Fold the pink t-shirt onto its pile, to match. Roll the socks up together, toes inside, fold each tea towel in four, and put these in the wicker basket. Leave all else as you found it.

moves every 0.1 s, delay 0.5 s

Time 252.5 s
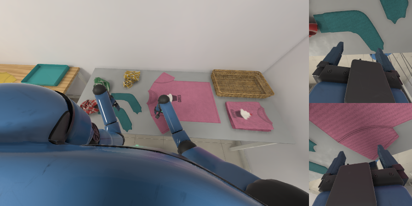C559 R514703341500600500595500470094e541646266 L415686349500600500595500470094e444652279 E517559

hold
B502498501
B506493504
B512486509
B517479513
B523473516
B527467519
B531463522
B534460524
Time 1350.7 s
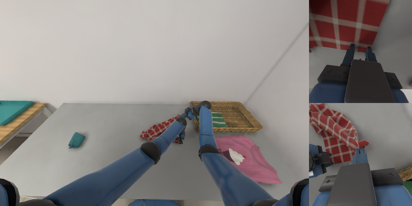C542 R554670394445580524530493595002e567635303 L543700355499600494597500476031e493620300 E500542

L499504499499500500497
hold
L498504499500500500497
hold
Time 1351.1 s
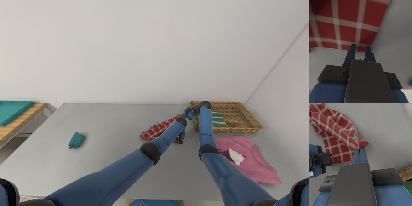C542 R554670394445580524530493595002e567635303 L543700355499600494597500476026e493620300 E500542

L499504499499500501497
hold
L499504498500500500497
hold
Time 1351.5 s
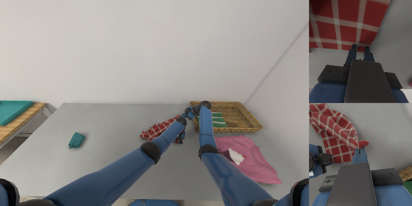C542 R554670394445580524530492595002e567635303 L543700355499600494597500476022e493620300 E500542

L498504499499500500497
hold
L498504498499500501497
hold
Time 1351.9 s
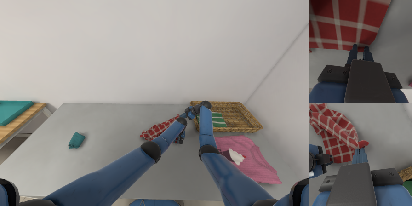C542 R554670394445580524530493595002e567635303 L543700355499600494597500476019e493620300 E500542

L499504498500500500497
hold
L498504498499500501497
hold
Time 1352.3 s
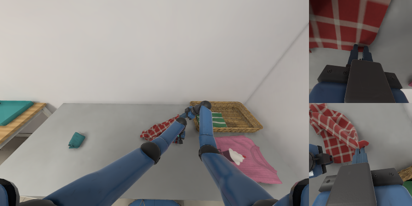C542 R554670394445580524530493595002e567635303 L543700355499600494597500476015e493620300 E500542

L498504499499500500497
hold
L498504499500500501497
hold
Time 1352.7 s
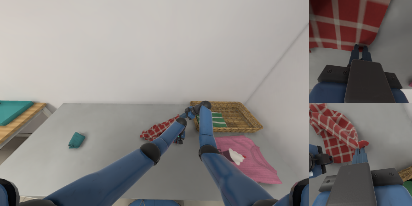C542 R554670394445580524530493595002e567635303 L543700355499600494597500476011e493620300 E500542

L498504498499500500497
hold
hold
hold
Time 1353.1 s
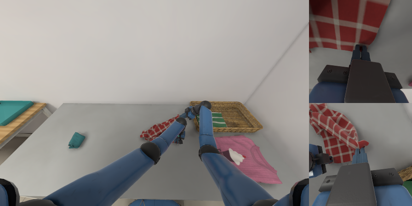C542 R554670394445580524530493595002e567635303 L543700355499600494597500475001e493620300 E500542

hold
hold
hold
L498502498
L498500498
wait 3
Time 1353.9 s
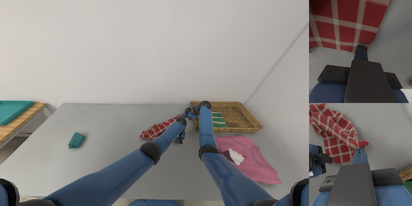C542 R554670394445580524530493595002e567635303 L543700355499600494597499475000e493621300 E500542

L500498500500500501540
L500497500500500501540
L500494500500500500540
L498493500500499500540
L497491501501499500540
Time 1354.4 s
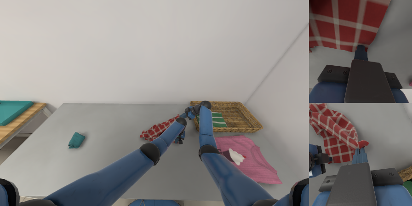C542 R554670394445580524530493595002e567635303 L543700354499600493597499475000e493621299 E500542

L495491502501499500528
L493494502501499500500
L493496503
L494498503
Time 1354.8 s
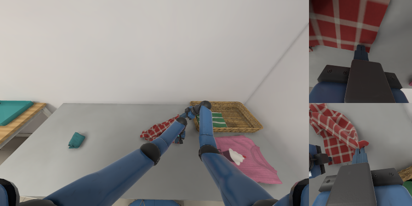C542 R554670394445580524530493595002e567635303 L542698354498600493597500476022e492622299 E500542

L496499502500499500500
hold
hold
hold
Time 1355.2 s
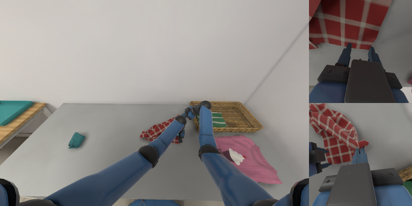C542 R554670394445580524530493595002e567635303 L540695355498600495597500477050e490625298 E500542

L500499500
hold
L500501500
L501503500
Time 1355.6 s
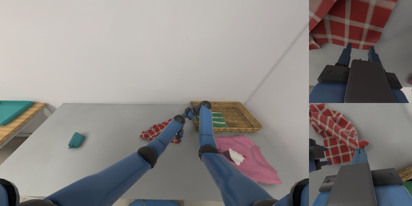C542 R554670394445580524530493595002e567635303 L539695356498600495598500478050e489626298 E500542

L502506500
L502507500501501500500
L501506499
L501504500
hold
L500500500
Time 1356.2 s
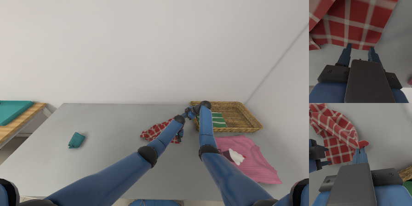C542 R554670394445580524530493595002e567635303 L539696356498600495598500478050e490625298 E500542

hold
hold
L500501500
L500503499
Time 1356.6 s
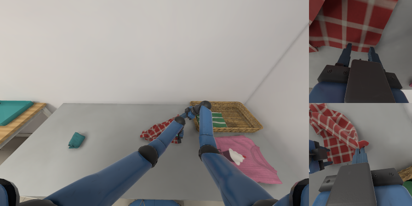C542 R554670394445580524530493595002e567635303 L540698356498600495597501477050e490624298 E500542

L500504499
L500504500
L500504500
L500504500
L499505499
hold
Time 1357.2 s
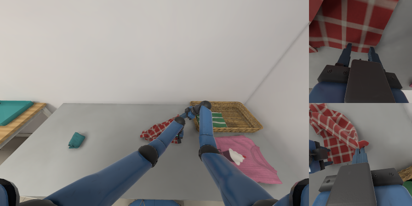C542 R554670394445580524530493595002e567635303 L540699356498600495597501477050e490624298 E500542

L499505499
hold
hold
L499505499499500501497
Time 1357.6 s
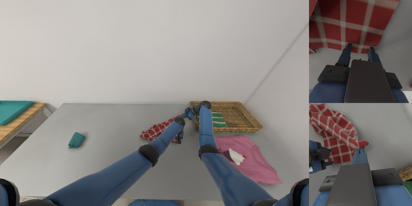C542 R554670394445580524530492595002e567635303 L540700356499600496597500477049e491624299 E500542

hold
L499504499
L498504499500500501497
hold
L498504498499500501497
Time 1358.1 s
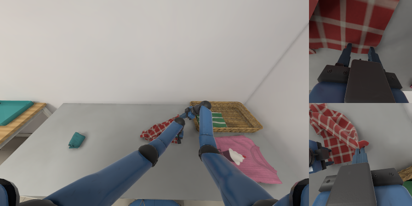C542 R554670394445580524530492595002e567635303 L540700356499600496597500477049e491623299 E500542

hold
L498504499499500501497
hold
L498505498500500501497
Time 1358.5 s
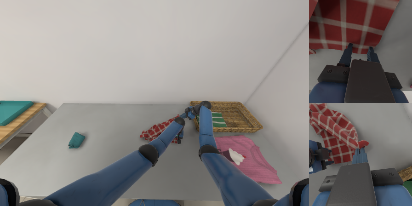C542 R554670394445580524530493595002e567635303 L540700356499600496597500477042e491624299 E500542

hold
L498504498499500501497
hold
L498505499499500501497
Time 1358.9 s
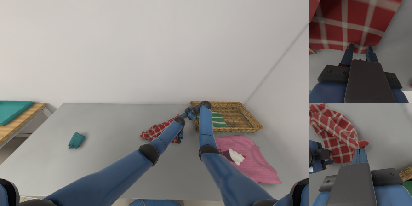C542 R554670394445580524530493595002e567635303 L540700356499600495597500477037e491623300 E500542

hold
L497505498500500501497
hold
L498504498499499501497
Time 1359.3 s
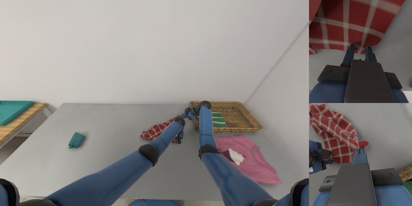C542 R554670394445580524530493595002e567635303 L540700356499600496597500477034e491623299 E500542

hold
L497505499499500501497
hold
L498505498500500501497
